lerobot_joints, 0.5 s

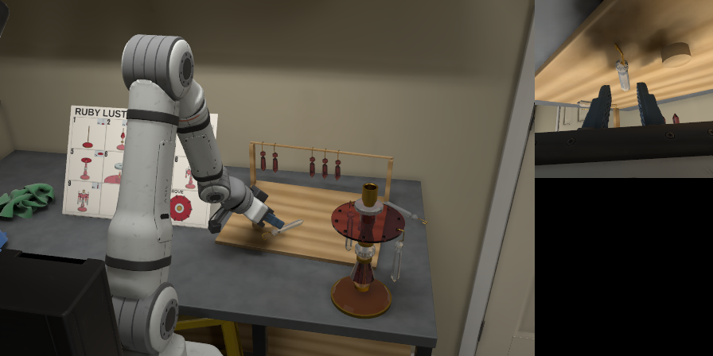R joints 4 21 134 -112 30 147, 556 -137 877, 50 -50 -70, 71 71 0, 30. Torso joints 426. Camera -516 -348 1607, 85 18 -49, 20 -98 -2
{"j1.pos": 3.8, "j2.pos": 20.6, "j3.pos": 133.8, "j4.pos": -112.1, "j5.pos": 30.4, "j6.pos": 146.8, "grip.pos": 27, "t1.pos": 425.6}

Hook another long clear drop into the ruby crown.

{"j1.pos": 6.4, "j2.pos": 26.0, "j3.pos": 130.6, "j4.pos": -118.6, "j5.pos": 30.4, "j6.pos": 151.6, "grip.pos": 27, "t1.pos": 425.7}
